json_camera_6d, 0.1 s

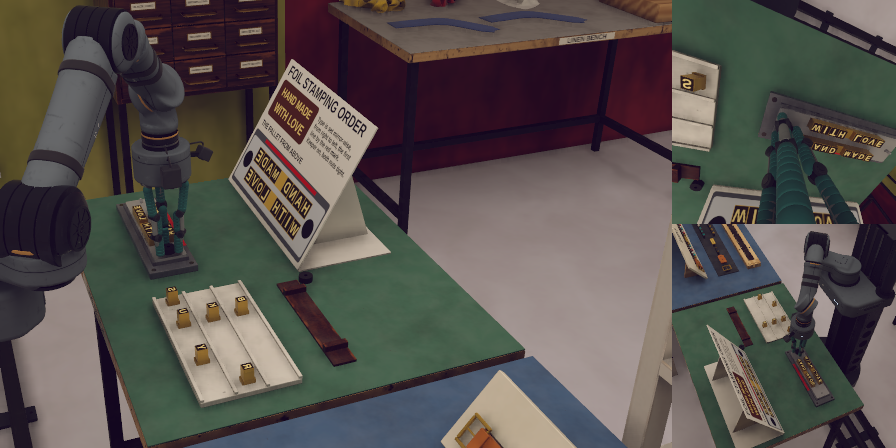R -308 38 1664, -2 89 46, -99 -7 8, 23. Base. Camera 853, 2 -88 -47
{"arm": {"position": [-0.308, 0.038, 1.664], "rotation": [-0.103, 0.459, -0.883, -0.994, -0.068, 0.081], "gripper": 0.023}, "base": [0.000, 0.000, 0.000]}

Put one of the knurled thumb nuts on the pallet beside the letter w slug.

{"arm": {"position": [-0.307, 0.038, 1.664], "rotation": [-0.069, 0.461, -0.885, -0.997, -0.051, 0.051], "gripper": 0.038}, "base": [0.000, 0.000, 0.000]}
